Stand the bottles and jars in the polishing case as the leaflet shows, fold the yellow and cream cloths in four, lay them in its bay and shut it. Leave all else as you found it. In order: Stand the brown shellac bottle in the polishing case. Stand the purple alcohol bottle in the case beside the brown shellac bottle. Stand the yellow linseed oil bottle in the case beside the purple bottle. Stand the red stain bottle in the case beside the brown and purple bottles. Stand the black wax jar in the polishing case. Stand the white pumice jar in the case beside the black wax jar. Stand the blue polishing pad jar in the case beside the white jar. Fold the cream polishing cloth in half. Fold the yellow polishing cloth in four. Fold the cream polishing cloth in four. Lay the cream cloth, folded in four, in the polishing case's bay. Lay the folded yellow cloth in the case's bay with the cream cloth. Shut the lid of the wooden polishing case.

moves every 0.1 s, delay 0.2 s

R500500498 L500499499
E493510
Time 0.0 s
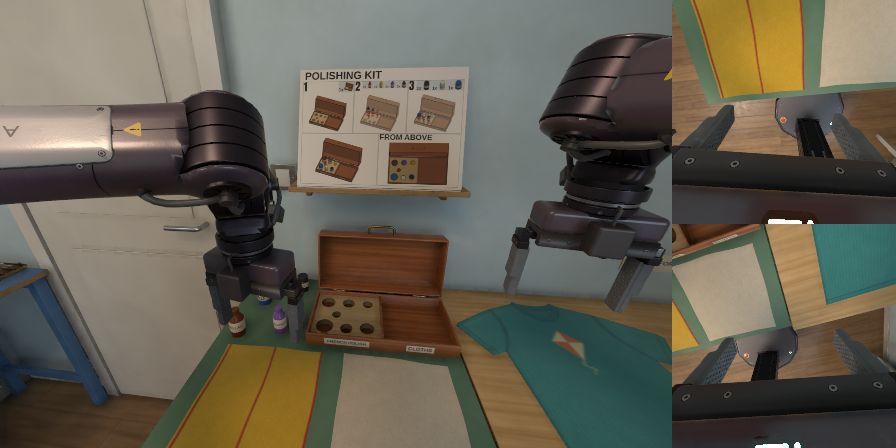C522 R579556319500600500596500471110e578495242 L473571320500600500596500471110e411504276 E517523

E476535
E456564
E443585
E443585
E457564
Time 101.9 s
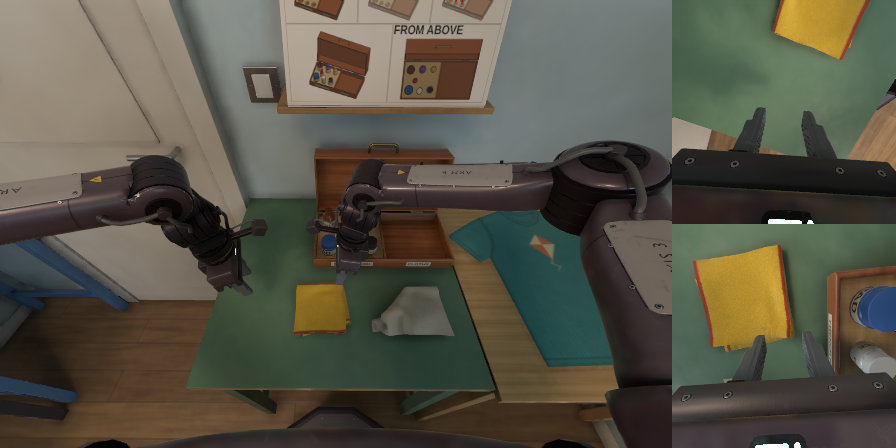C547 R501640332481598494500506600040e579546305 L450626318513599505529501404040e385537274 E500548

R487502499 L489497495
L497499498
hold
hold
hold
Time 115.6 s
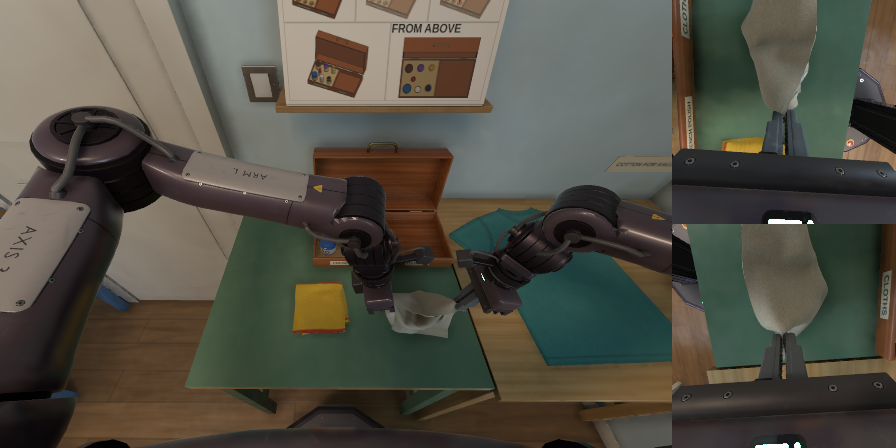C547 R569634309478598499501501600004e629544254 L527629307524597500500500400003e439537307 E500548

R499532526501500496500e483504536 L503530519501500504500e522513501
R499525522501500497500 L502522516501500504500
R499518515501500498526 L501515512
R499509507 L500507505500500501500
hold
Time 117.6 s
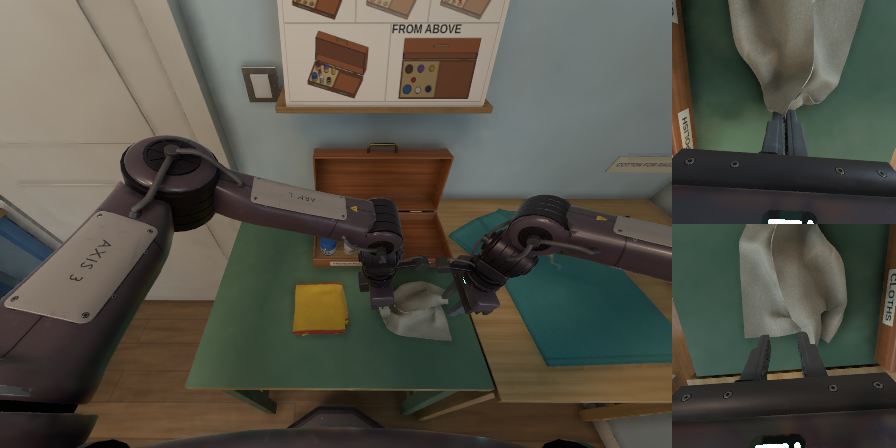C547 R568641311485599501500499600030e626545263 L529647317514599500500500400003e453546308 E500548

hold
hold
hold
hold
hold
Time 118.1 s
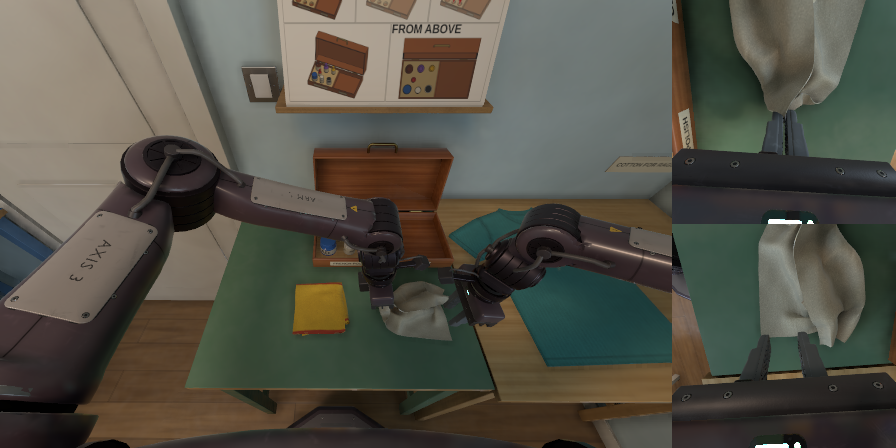C547 R567640306486599500500500600030e628546259 L529647317514599500500500400003e453546307 E500548

hold
L499499499
R499499499
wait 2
R497507497
R495516494
R495524492499500499500 L499499499
R495528493
R496524495
R497517497
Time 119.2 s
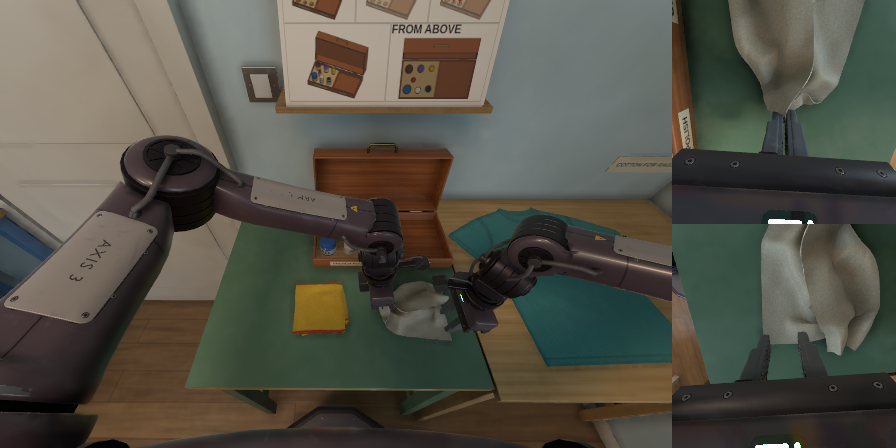C547 R566647304486599500500500600030e627548261 L529647317514599500500500400003e452546308 E500548

R499510499
R499506499501500500491
hold
R499502500500500500490
R500502501
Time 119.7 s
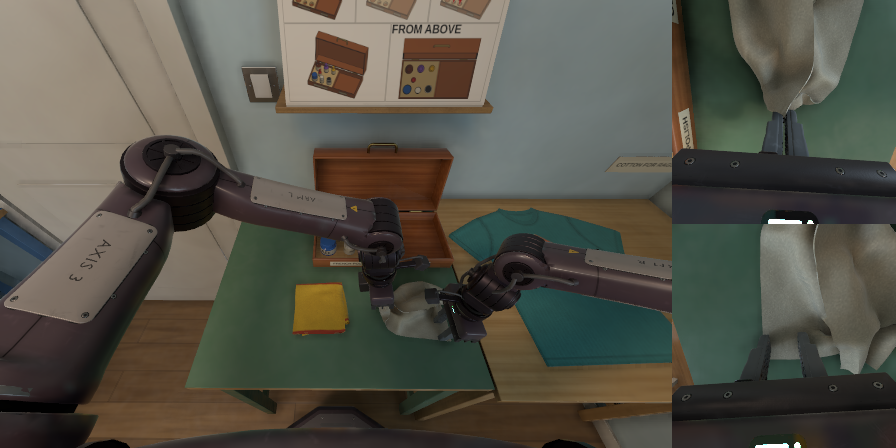C547 R565656303486599500500500600030e626550264 L529647317514599500500500400003e453546308 E500548

R500502502500500500490
R500502503500500500490
R499502503500500500494 L500499499
R499502504500500500495
R500502503
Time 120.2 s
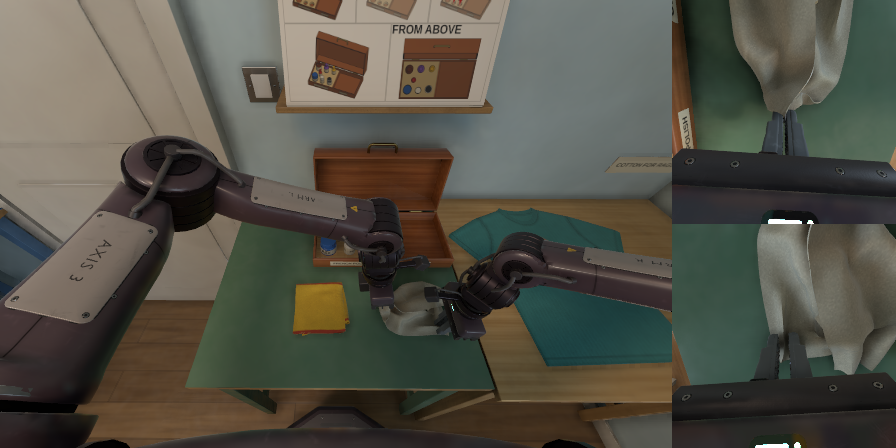C547 R565656305486599500500500600010e625550265 L529647317514599500500500400003e453546308 E500548

hold
hold
hold
R500492501500501501500 L497490498501500499500
R502480504500501502500 L494480496501500498500
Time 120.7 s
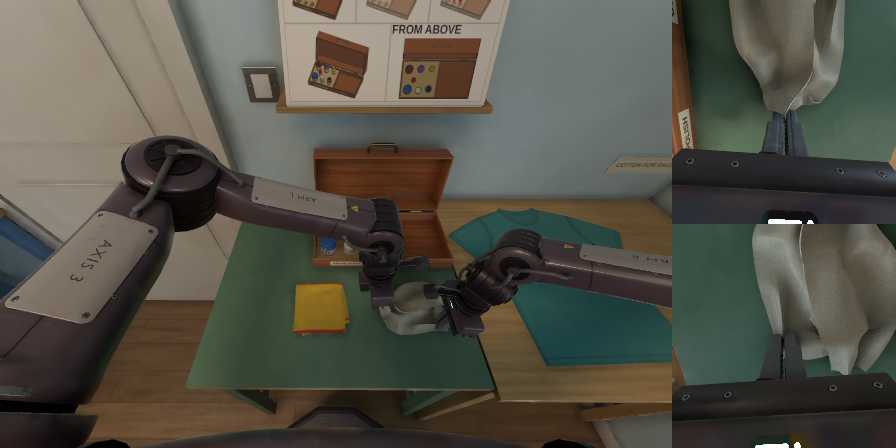C547 R565656306486599500500500600003e625550266 L529647317514599500500500400003e453546308 E500548

R502469506501500502500 L492473496500500497500
R503463505500500503500 L491470496500500497500
R504461506500500503500 L492468497500500496500
R505461508500500503500 L493467498500500495500e479484497
R505462509500500504500 L493466501500500495500e480482495
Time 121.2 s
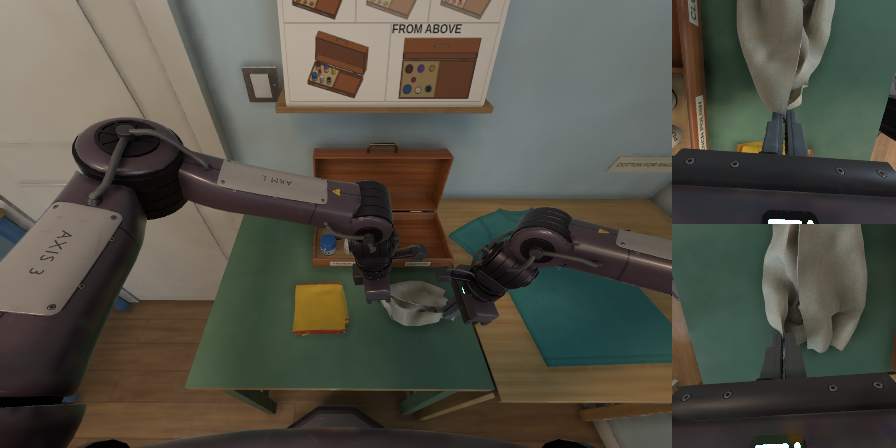C547 R567642309482598500501500600003e627548260 L526634316519598501500501400003e445541307 E500548

R504462510500500505500e501493493 L493466503500500495500
R503463511500500506500 L494466504499500494500
R502462512500500506500 L495466506499500493500
R502463511499500506500 L495467507500500493500
R502463512500500507500 L495467509500500493500
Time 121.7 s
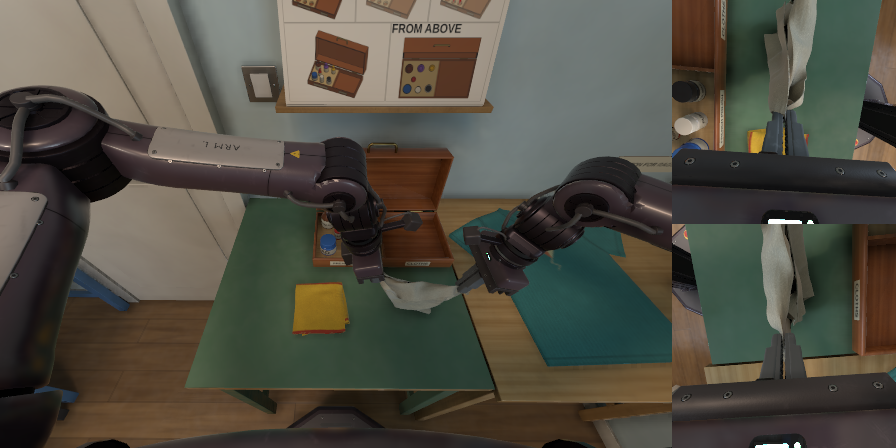C547 R569621315473596501501500600003e629544254 L523616318529596500500500400003e433532305 E500548

R502463513500499507500 L496468511500501493500
R502464515500500507500e496487507 L497469514500500494500
R501465518500500506500e494483511 L497470516500500494500
R501466520500500506500e492478512 L497471517500500494500
R501468520500500506500e491477512 L498472517500500494500
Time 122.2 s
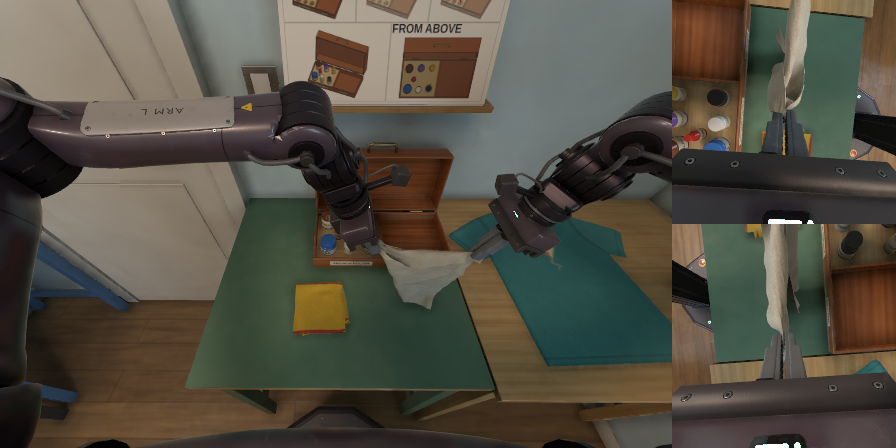C547 R571601323460592500501500600003e629540254 L521598324541591500500500400003e422528301 E500548

R501469520500500506500e490476512 L498474516500500495500
R500475515500500505500e490479510 L498479512501500496500
R500481511500500503500 L498484509501500497500
R500490505501500502500 L498490505500500498500
hold
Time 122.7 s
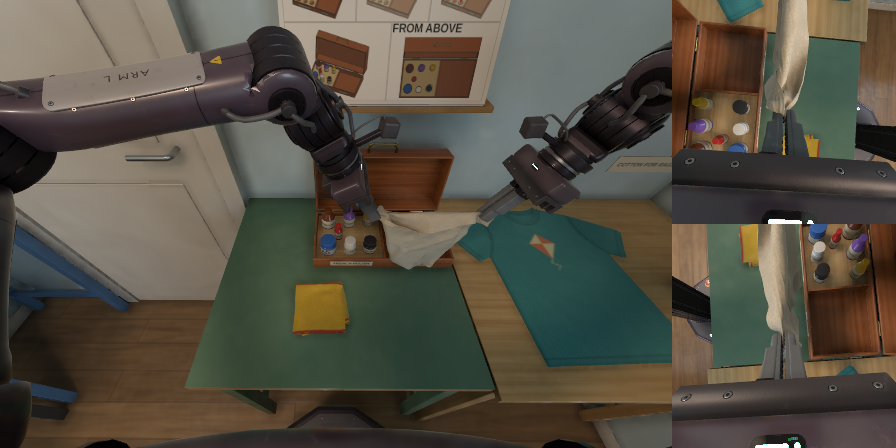C547 R572585333451587500500500600003e625528259 L521585333549587500500500400003e419525299 E500548

R499500498500500500500
hold
hold
hold
R499499499
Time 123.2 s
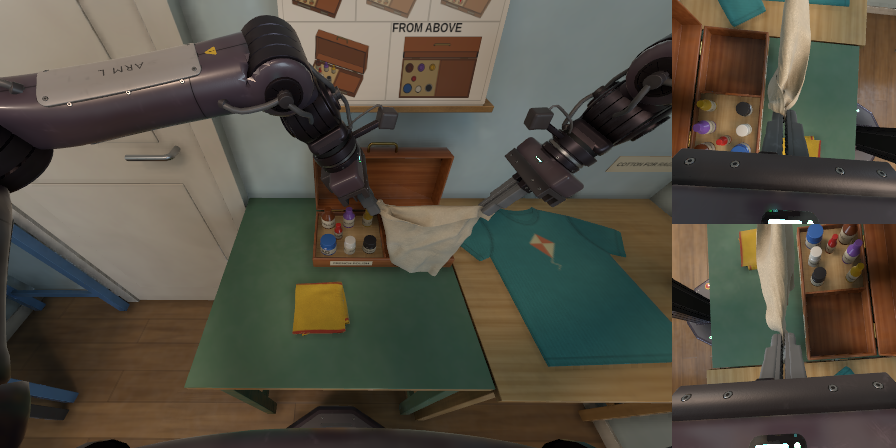C547 R572583334450586500500500600003e624527260 L520583334550587500500500400003e418525298 E500548

L498500499
hold
L499500499
hold
hold
